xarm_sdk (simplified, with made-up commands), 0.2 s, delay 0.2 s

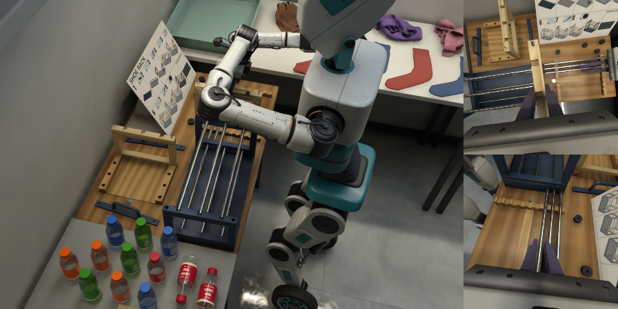R 501 -233 777, -8 52 -85, 99 15 0, 18. L 417 -3 1025, 20 3 -98, 18 -98 0, 24. Base. Camera -28 1222 2174, 21 -63 -75, -93 -37 4
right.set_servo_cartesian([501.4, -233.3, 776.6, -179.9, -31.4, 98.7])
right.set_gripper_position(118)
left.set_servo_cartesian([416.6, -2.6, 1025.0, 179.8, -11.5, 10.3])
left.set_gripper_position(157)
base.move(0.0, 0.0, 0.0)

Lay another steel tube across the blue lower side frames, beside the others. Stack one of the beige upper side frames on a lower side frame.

right.set_servo_cartesian([501.6, -233.2, 776.6, -179.9, -31.5, 98.7])
left.set_servo_cartesian([417.6, -2.0, 1012.6, 180.0, -11.4, 10.2])
left.set_gripper_position(0)
